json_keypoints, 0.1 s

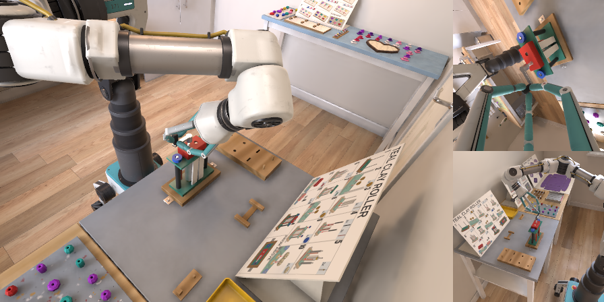R 480 -143 220, -69 0 -72, 37 -86 -36, 11, tips 0 -13 198, 8 5 198, -11 7 199. Base. Camera 835 -450 637, -41 60 -69, 76 64 10
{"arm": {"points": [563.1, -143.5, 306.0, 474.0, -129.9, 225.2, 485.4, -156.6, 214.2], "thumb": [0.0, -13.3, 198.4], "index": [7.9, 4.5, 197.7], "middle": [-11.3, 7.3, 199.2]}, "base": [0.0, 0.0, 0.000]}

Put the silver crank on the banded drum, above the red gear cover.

{"arm": {"points": [567.5, -144.3, 298.7, 476.8, -134.5, 220.1, 483.9, -152.1, 212.4], "thumb": [0.0, -9.4, 198.0], "index": [7.4, 4.2, 197.5], "middle": [-6.7, 0.9, 197.2]}, "base": [-0.1, 0.1, 0.000]}
